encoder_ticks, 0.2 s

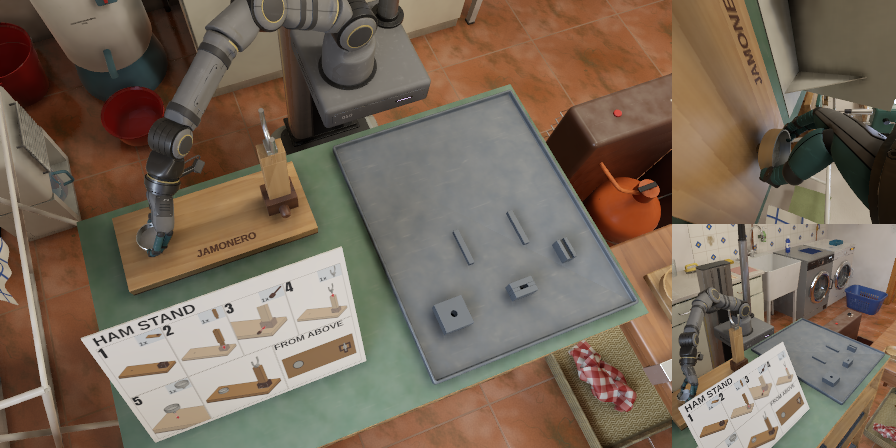R joints 85 49 42 65 -25 28 -56, 399 -550 67, -5 -55 -83, 99 -10 0, 52, tips 13 8 104, 17 74 107, 4 72 106. Torso joints 463. Base. Camera 896 -355 1087, -36 14 -92, 34 94 1
3013,2608,2524,2792,1767,2365,1406,52,13,8,104,17,74,107,4,72,106,463,0,0,2048

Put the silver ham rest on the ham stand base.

3012,2613,2519,2800,1765,2351,1407,37,13,22,103,17,73,107,3,61,104,463,0,0,2048
